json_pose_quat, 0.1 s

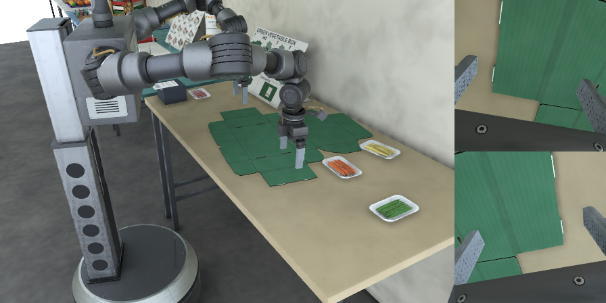R 594 -315 901, 0 4 -100, 13 -99 -4, 110. L 523 200 901, 1 -4 -100, 14 -99 4, 110. Base. Camera 269 -1344 1517, 11 86 -49, 99 -14 -3
{"right": {"position": [0.594, -0.315, 0.901], "rotation": [0.018, -0.998, -0.067, 0.001], "gripper": 0.110}, "left": {"position": [0.523, 0.200, 0.901], "rotation": [0.021, 0.997, 0.070, 0.002], "gripper": 0.110}, "base": [0.000, 0.000, 0.000]}

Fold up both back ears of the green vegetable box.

{"right": {"position": [0.594, -0.313, 0.883], "rotation": [0.018, -0.998, -0.066, 0.000]}, "left": {"position": [0.522, 0.201, 0.882], "rotation": [0.021, 0.997, 0.069, 0.002]}}
